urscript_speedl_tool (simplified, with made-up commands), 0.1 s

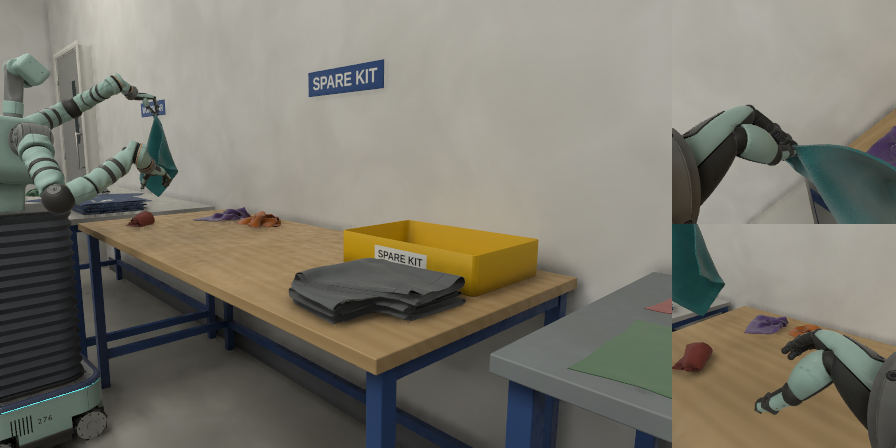R -685 148 1836, -41 77 49, 72 -7 69, 70, tips 12 -2 105, 18 81 105, 4 81 105. L -817 -143 2271, 31 91 28, -66 42 -62, 0, tips 13 -35 104, 18 -41 105, 4 -41 106. Base. Camera 349, 0 16 99, 100 0 0

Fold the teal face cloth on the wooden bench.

right: speedl(in_tool([-0.005, 0.001, -0.001, 0.00, 0.00, 0.00]), a=5)
right: rq_move(33)
right: set_thumb([0.000, 0.000, 0.000])
right: set_index([0.000, 0.000, 0.000])
right: set_middle([0.000, 0.000, 0.000])
left: speedl(in_tool([0.006, -0.001, 0.001, 0.00, 0.00, 0.00]), a=5)
left: rq_move(255)
left: set_thumb([0.000, 0.000, 0.000])
left: set_index([0.000, 0.000, 0.000])
left: set_middle([0.000, 0.000, 0.000])
set_base([-0.011, -0.123, -0.01])
